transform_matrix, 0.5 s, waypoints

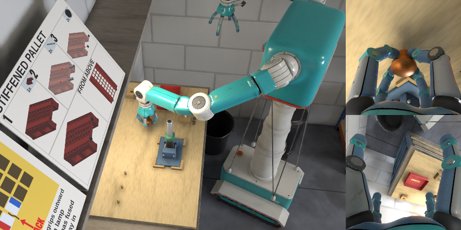R 391 -48 360, 0 0 -100, 0 100 0, 126, tips 0 -73 123, 72 0 123, 0 72 123, -72 0 123. L 539 450 60, -2 0 -100, 35 -94 0, 25, tips 0 18 122, 17 0 121, 0 -20 122, -21 0 122. Base. Camera -129 1388 1388, 33 -58 -74, -87 -49 0
right matrix: -1.000 0.000 -0.001 0.391 0.000 1.000 0.000 -0.048 0.001 0.000 -1.000 0.360; gripper: 0.126; thumb: 0.000 -0.073 0.123; index: 0.072 0.000 0.123; middle: 0.000 0.072 0.123; ring: -0.072 0.000 0.123
left matrix: 0.938 0.348 -0.016 0.539 0.348 -0.938 -0.003 0.450 -0.017 -0.003 -1.000 0.060; gripper: 0.025; thumb: 0.000 0.018 0.122; index: 0.017 0.000 0.121; middle: 0.000 -0.020 0.122; ring: -0.021 0.000 0.122
base: 0.000 0.000 0.000

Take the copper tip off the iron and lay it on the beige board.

right matrix: -1.000 0.000 -0.001 0.391 0.000 1.000 0.000 -0.047 0.001 0.000 -1.000 0.360
left matrix: 0.938 0.348 -0.010 0.543 0.348 -0.938 -0.001 0.448 -0.010 -0.002 -1.000 0.029; gripper: 0.011; thumb: -0.001 -0.009 0.104; index: -0.015 0.000 0.098; middle: -0.003 0.018 0.091; ring: 0.018 0.000 0.088
